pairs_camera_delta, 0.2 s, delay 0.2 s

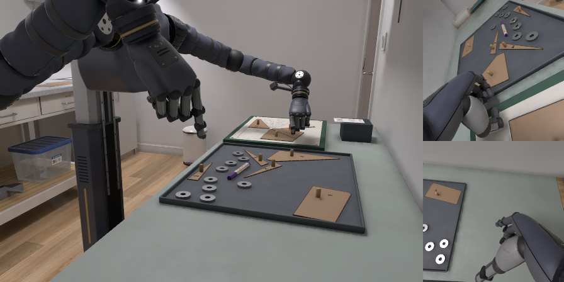R -59 -45 588, -8 67 74, 74 53 -41, 72, tips 15 -12 123, 15 106 124, 6 44 75, -10 40 66, -21 39 60. L 302 -23 1296, -1 97 23, 24 -22 95, 12, tips 18 -28 106, 18 -66 108, 7 -44 74, -10 -40 66, -21 -39 59. Base. Camera 363, 0 -97 -26

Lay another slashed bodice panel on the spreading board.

R: position x=+0 y=+0 z=+0 thumb thumb_x=+0 thumb_y=+0 thumb_z=+0 index index_x=+0 index_y=+0 index_z=+0 middle middle_x=+0 middle_y=+0 middle_z=+0 ring ring_x=+0 ring_y=+0 ring_z=+0 little little_x=+0 little_y=+0 little_z=+0 | L: position x=-20 y=+24 z=-87 rotation rx=+1.0 ry=+8.3 rz=+1.8 grip=-1 thumb thumb_x=+0 thumb_y=-1 thumb_z=+0 index index_x=+0 index_y=+0 index_z=+0 middle middle_x=+0 middle_y=+0 middle_z=-1 ring ring_x=+0 ring_y=+0 ring_z=+0 little little_x=+0 little_y=+0 little_z=-1 | base forward=+0 left=+0 turn_left=+0.0
